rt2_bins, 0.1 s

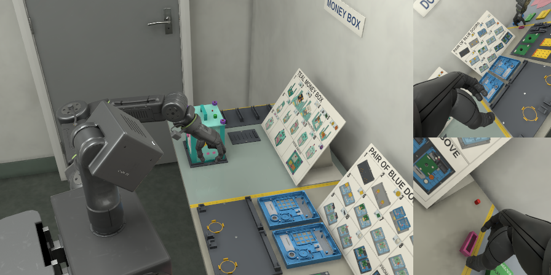R 660 -301 27, -4 -16 -99, 97 -25 0, 34, tips 13 7 104, 13 71 105, 5 37 63, -8 34 55, -18 32 50. L 432 330 264, 0 0 -100, -88 48 -1, 30, tips 13 -18 104, 20 -60 105, 5 -60 105, -8 -34 56, -18 -33 50. Base. Camera -30 -626 1092, 35 74 -58, 90 -44 -2

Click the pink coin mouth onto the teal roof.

0 128 128 125 128 128 128 146 128 128 128 128 128 128 128 128 128 128 128 128 128 128 128 128 128 128 128 128 128 161 128 128 128 128 128 128 128 128 128 128 128 128 128 128 128 128 128 128
